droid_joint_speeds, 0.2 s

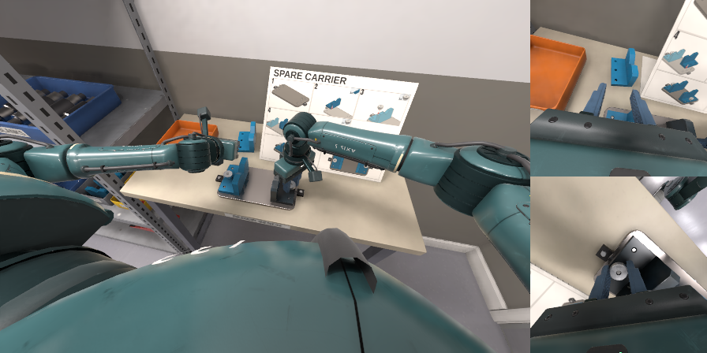R joints 77 2 -96 72 -100 81 -165, 461 53 37, -1 -1 -100, -84 55 0, 29. L joints 50 64 -74 126 9 -68 -98, 500 267 116, 82 9 -56, 10 -99 -1, 43. Torso joints 445. Base. Head 18 51. Camera 102 23 517, 60 19 -78, 30 -95 0

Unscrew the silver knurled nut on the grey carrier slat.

[0.01, 0.00, -0.02, 0.04, -0.04, -0.01, -0.01, 1.00, 0.00, 0.00, 0.00, 0.00, 0.00, 0.00, 0.00, 0.61, 0.000, 0.000, 0.000, 0.00, 0.00, 0.00]
